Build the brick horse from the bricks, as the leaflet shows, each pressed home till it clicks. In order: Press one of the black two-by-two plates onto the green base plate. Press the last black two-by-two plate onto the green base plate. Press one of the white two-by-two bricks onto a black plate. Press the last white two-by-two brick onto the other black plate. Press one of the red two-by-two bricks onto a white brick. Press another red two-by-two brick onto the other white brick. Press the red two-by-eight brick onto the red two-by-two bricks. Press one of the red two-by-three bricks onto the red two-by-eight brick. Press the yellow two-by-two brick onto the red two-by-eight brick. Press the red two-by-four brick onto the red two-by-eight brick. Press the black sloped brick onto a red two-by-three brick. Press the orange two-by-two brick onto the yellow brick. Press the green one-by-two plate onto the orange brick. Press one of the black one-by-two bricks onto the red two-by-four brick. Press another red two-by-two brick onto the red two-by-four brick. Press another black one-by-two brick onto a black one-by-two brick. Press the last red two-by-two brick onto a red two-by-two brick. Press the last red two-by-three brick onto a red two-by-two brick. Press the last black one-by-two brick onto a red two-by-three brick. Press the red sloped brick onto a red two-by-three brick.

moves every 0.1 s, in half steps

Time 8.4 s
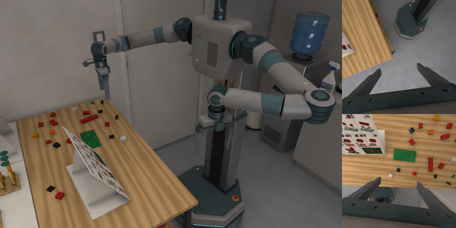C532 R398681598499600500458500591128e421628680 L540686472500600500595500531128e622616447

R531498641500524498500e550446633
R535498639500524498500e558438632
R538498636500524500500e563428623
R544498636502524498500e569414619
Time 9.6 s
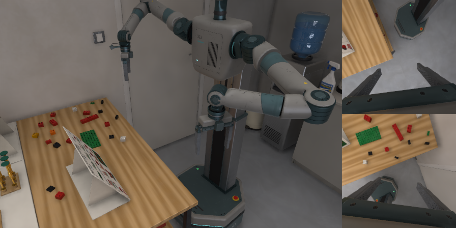C532 R424682664499600499499501600128e461574730 L540686472500600500595500531128e622616447

R586498613502526498500e595404523
R589498608500526498500e599416518
R595498605500526500500e603422516
R601498603500526500500e602428510
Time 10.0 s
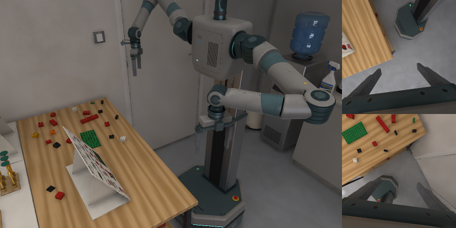C532 R439682682500600499514501599128e478558733 L540686472500600500595500531128e622616447

R604496598500526500500e603436506
R608498592500526498500e601442502
R611498587502528498500e601450500
R615498583502528498500e602454498
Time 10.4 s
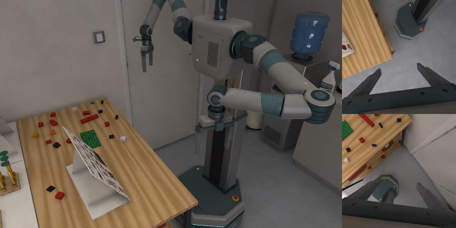C532 R457682698500600499529501596128e496548734 L540686472500600500595500531128e622616447

R618498581502528500500e604458494
R622498576500528498500e599460488
R623500568500528498500e570450476
R616500561500526498500e534444464
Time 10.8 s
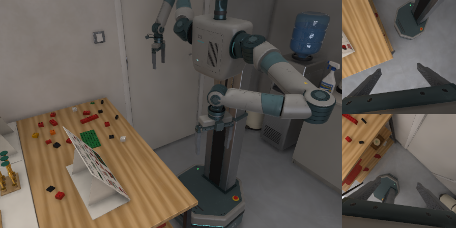C532 R477682710500600499544501590128e513541732 L540686472500600500595500531128e621616447

R598498549502522498500e506448463
R575498535502516498500e497460472
R545498521e494478485
R524498511500504500500e495490493
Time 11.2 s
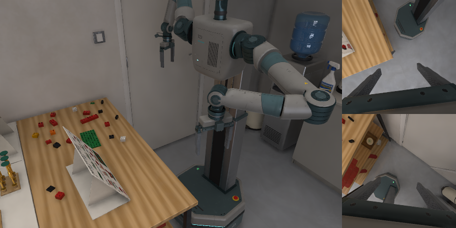C532 R490682716500600500554500584128e514534727 L540686471500600500595500531128e621616447

Re496496497
hold
R502500502
hold
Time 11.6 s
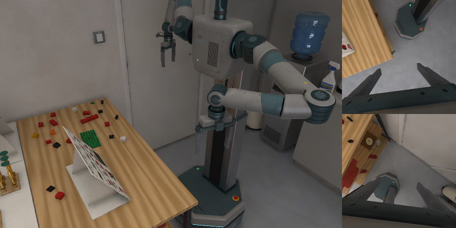C532 R492682717500600500554500584128e514533726 L540686472500600500595500531128e621616447

B500500498
B502500493
B504500485
B506499477
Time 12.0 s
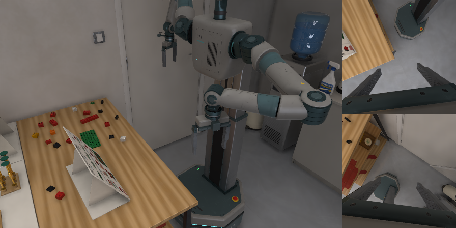C532 R494682718500600500556500583128e516533727 L537686472500600500596500529128e617616445

B508499469
B510499461
B511499454
B513498448
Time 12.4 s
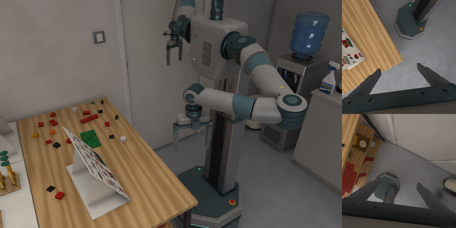C532 R505682725500600500567500575128e527533730 L515686475500600500599500516128e595616439

B514498442
B516498436
B517498431
B518497427
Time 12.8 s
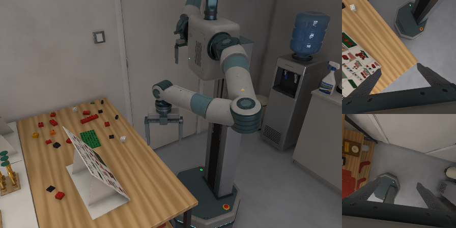C532 R521682731500600500578500562128e545533733 L488686483500600500600500499128e557616433

B518497423
B519497420
B520497419
B521497418
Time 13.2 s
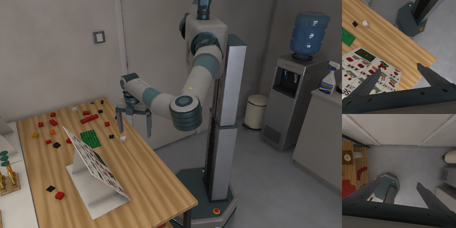C532 R544682735500600500591500542128e568533731 L453686502500600500597500475128e508616437

B520497417
B520497418
B520497419
B519497421
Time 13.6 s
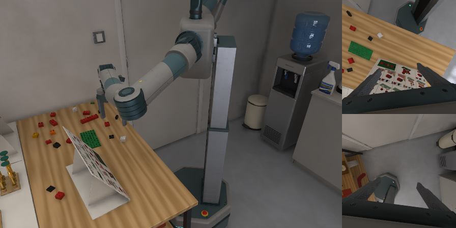C532 R572682732500600500599500515128e591533723 L420686533500600500586500449128e460616453

B518497424
B518497428
B517498432
B515498438
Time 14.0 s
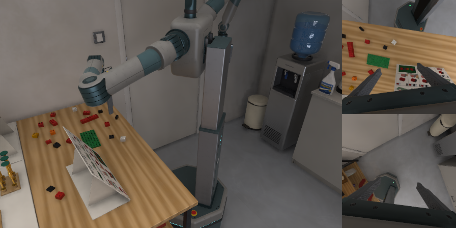C532 R592682725500600500600500493128e609533711 L401686563500600500573500432128e422616477

B514498443
B513498449
B511499456
B509499464
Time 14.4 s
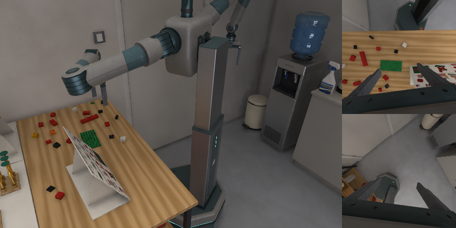C532 R605682717500600500598500479128e620533701 L392686586500600500562500422128e399616499

B507499471
B505500479
B503500487
hold
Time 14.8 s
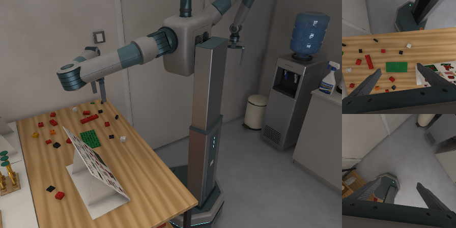C532 R609682714500600500596500473128e625533695 L389686594500600500558500419128e390616509

hold
hold
hold
hold
hold
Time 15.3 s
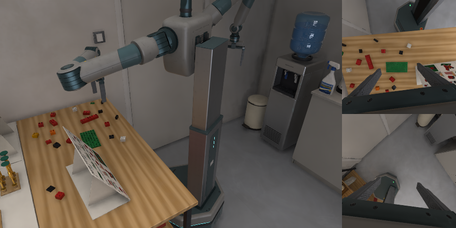C532 R609682714500600500596500473128e625533695 L389686594500600500558500418128e390616510

L504524500500490500460
L508550499500478500460
L514584498500458500460
L516606498500442500460
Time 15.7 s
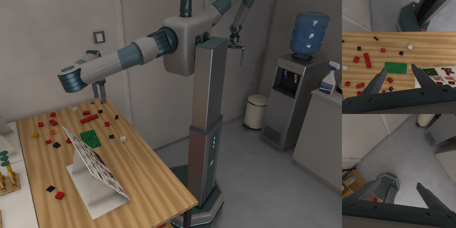C532 R609682714500600500596500473128e625533695 L390693594500600500567500425086e390619510

L518622496500430500468
L518630496500424502500
L520636498500420502500
L520636498500420502500
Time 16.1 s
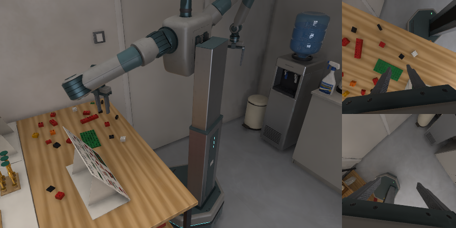C532 R609682714500600500596500473128e625533695 L393715594500600499592499460054e392630512

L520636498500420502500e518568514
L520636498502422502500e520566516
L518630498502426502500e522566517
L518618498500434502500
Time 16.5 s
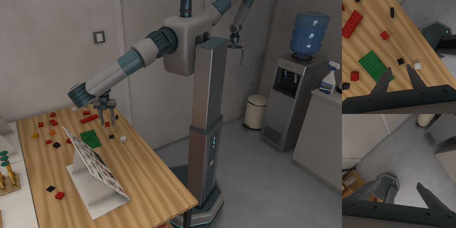C532 R609682714500600500596500473128e625533695 L396738594500600500600500505054e396642514

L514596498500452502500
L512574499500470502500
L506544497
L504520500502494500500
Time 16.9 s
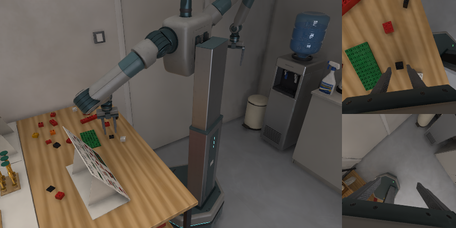C532 R609682714500600500596500473128e625533695 L398751594500600499596500526054e399650517

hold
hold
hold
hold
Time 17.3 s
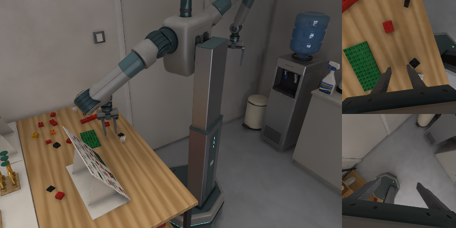C532 R609682714500600500596500473128e625533695 L398753594500600500596500528054e399650517

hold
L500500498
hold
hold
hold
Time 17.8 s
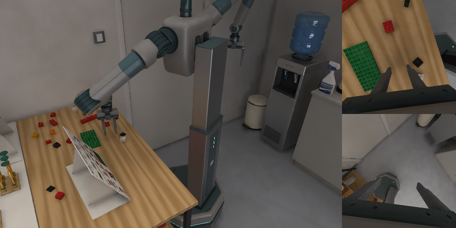C532 R609682714500600500596500473128e625533695 L398753594500600500596500528054e399650517

L515496504500486500500
L527492509500472502500
L540492513500460502500
L542494515500454502500
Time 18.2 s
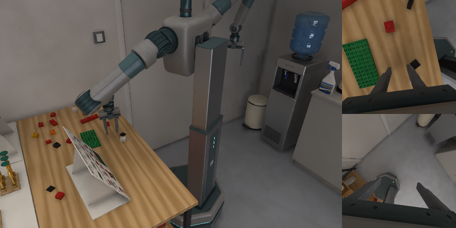C532 R609682714500600500596500473128e625533695 L401752595500600500592500540054e400652517

L544496515500452500500
L544498515500450500500
L546500517500450500500
L544502515500452500500
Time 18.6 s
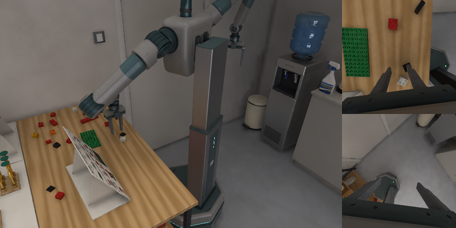C532 R609682714500600500596500473128e625533695 L408752597500600500579500561054e403657518

L544504515500456500500
L538504512500464500500
L527504507500476500500
hold
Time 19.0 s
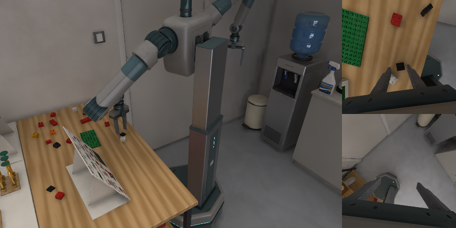C532 R609682714500600500596500473128e625533695 L415753600500600500561500580054e406662519

L504500502
hold
hold
L504516502
L506530503500498500500
